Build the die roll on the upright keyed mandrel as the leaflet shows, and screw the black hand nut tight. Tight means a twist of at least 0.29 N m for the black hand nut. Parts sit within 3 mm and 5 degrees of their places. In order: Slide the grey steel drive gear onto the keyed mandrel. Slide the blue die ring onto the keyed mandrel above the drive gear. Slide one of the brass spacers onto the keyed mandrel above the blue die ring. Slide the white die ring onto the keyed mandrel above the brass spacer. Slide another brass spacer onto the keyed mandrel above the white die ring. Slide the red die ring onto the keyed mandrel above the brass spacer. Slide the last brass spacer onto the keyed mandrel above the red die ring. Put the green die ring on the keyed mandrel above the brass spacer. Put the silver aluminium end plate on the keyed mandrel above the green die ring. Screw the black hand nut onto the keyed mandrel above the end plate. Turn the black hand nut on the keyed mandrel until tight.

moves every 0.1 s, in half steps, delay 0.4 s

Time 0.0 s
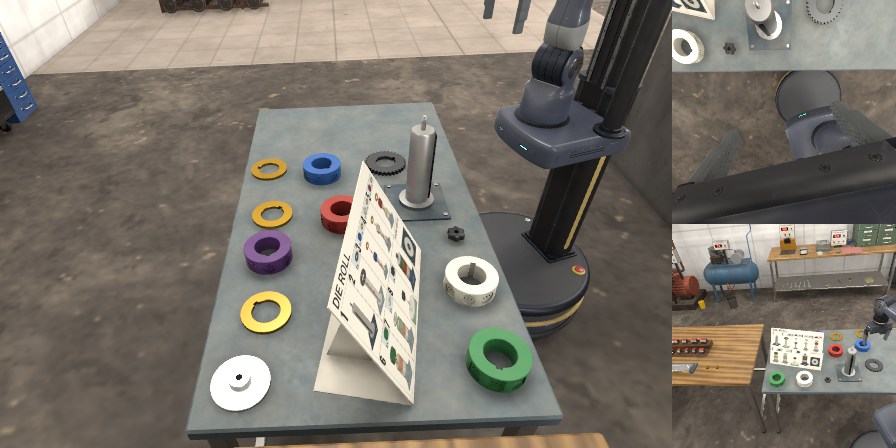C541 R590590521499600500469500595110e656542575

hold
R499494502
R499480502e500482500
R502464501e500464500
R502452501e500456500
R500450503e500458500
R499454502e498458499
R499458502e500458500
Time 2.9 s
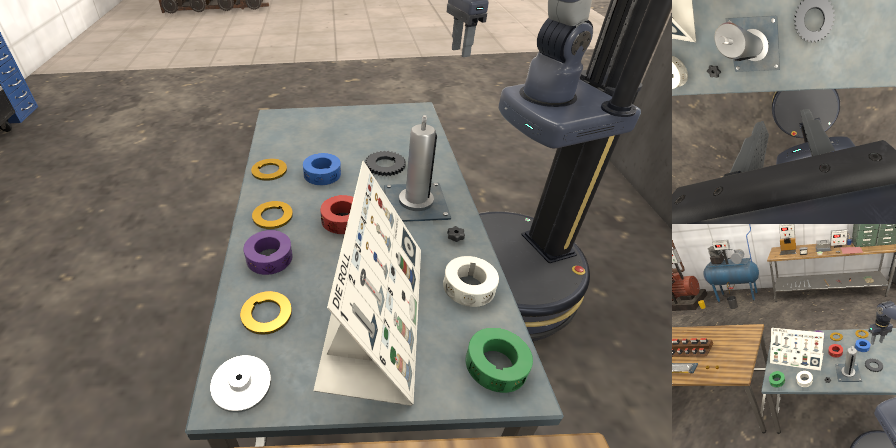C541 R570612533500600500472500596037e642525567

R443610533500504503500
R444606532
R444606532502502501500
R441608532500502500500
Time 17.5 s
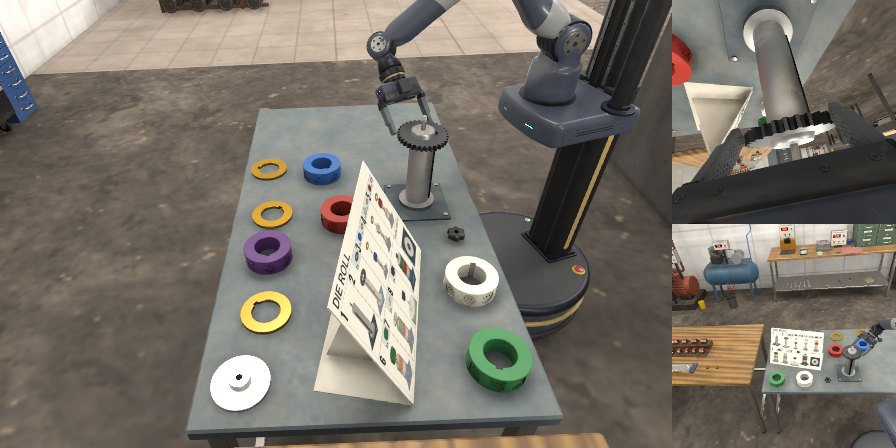C541 R543654517533571438588500547103e586555563

R510550485
R510566485
R510578485
R510584485
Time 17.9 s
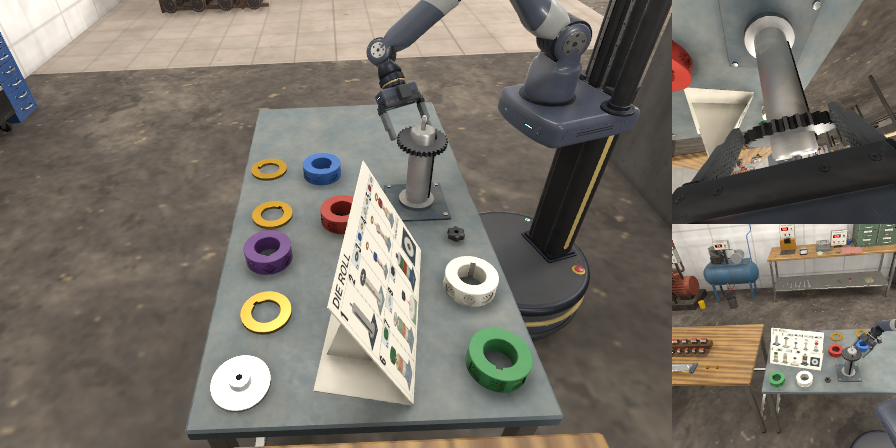C541 R543660517532571438588501547103e584558562

R510586485497504500506
R507586485498502499500
R507584485
R507578485
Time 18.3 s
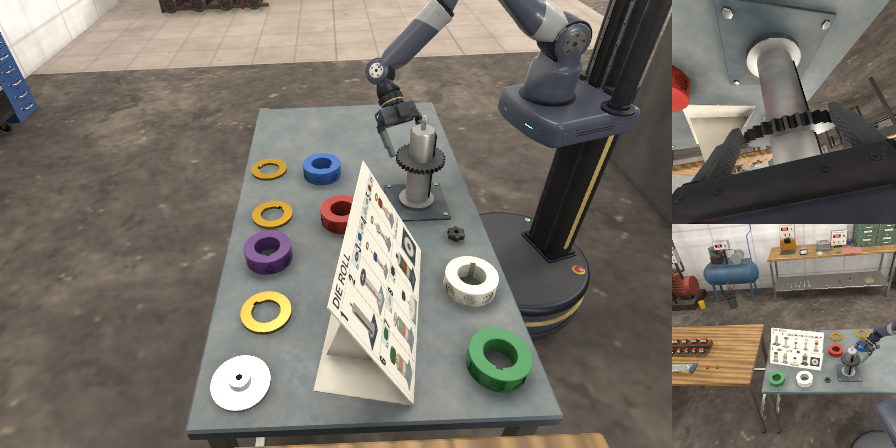C541 R543675517532571437589501546103e577567561

R508572486
R507558485
R507546485
R507530485
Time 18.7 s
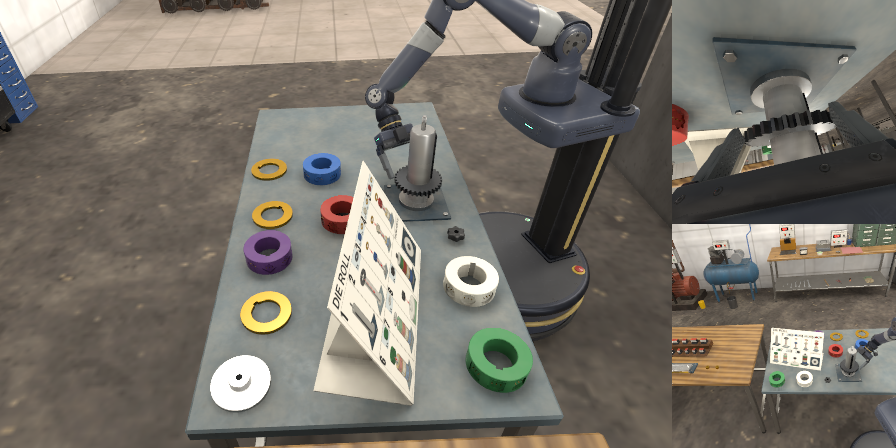C541 R543693517533571438588500547104e571580560

R507520485
hold
hold
R507506485
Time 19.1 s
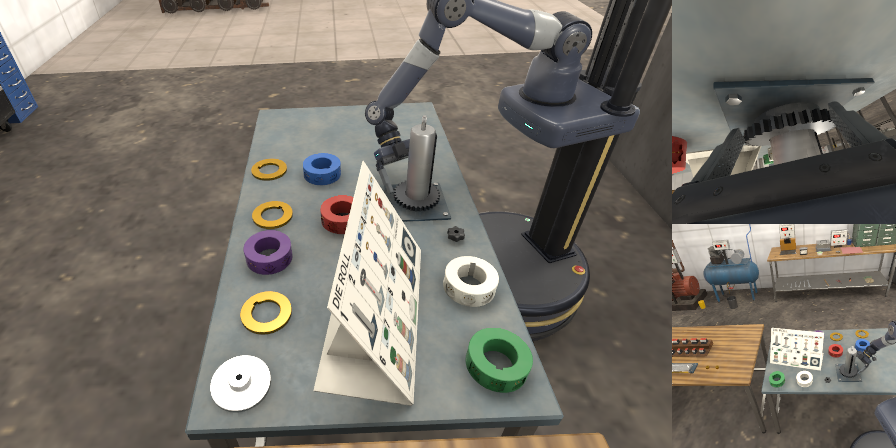C541 R543703517533571438588500547103e568587560

hold
R506506487500502500510
R503506493
R498502503
R487494523
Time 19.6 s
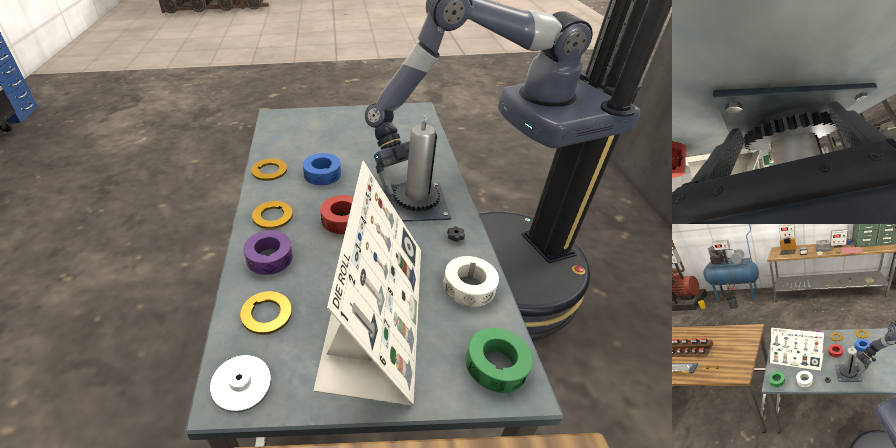C541 R543704517533570437588500547103e567589560

R480486541
R475478554499502502500
R472466557499500502460
R481436546511496506460
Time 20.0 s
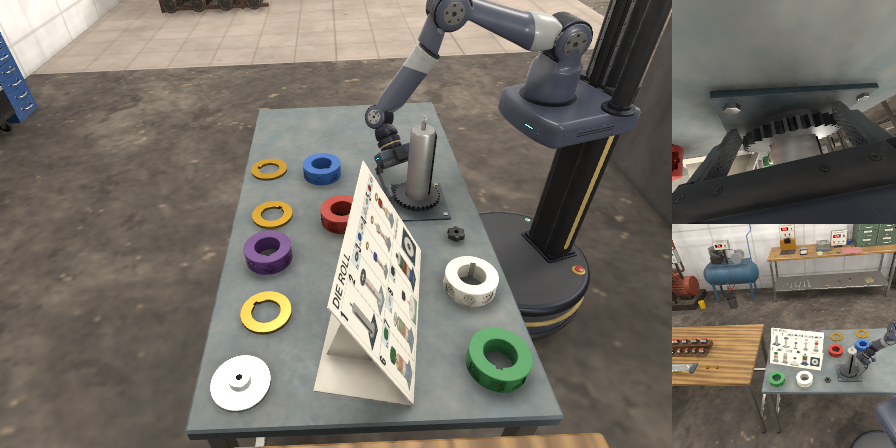C541 R543704516534571438588499547110e567590560

R492414529521494512460
R506434505524492514460
R512470492523490513460
R509490492515494507460
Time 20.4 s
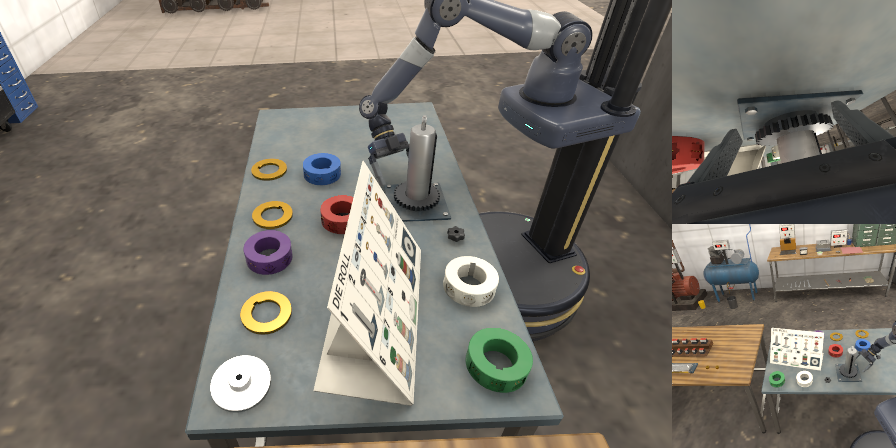C541 R538700527532570437589500546109e567588567

R504496498506498502460
R502500501500500500466
hold
hold
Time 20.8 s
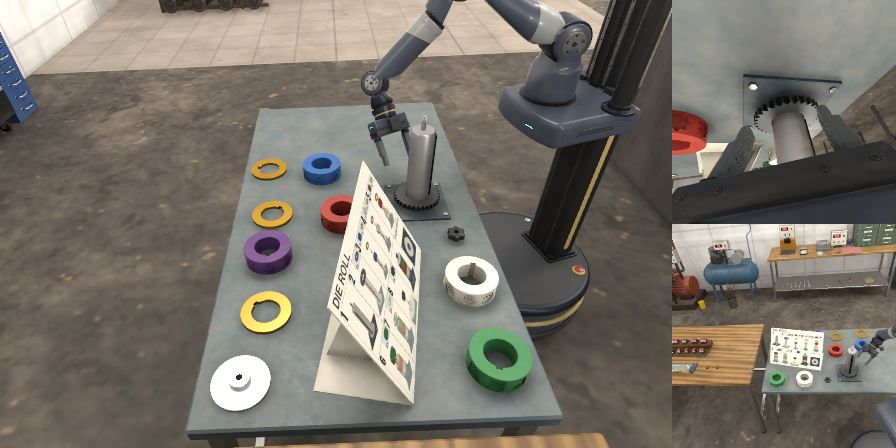C541 R538687529528583452586501552068e575571563

B502500499
B510499493
R502498501 B523498484
B537496475
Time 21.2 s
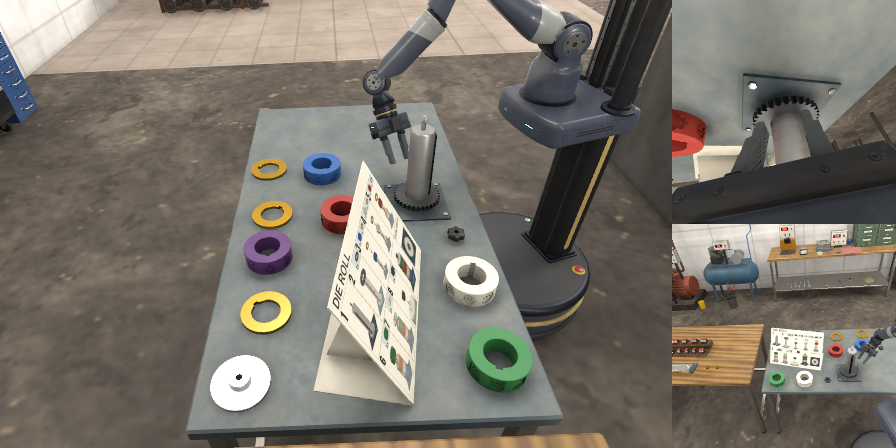C541 R538687529528584453586500552036e575571563

B547495468
B555494462
B561493458
B562493457
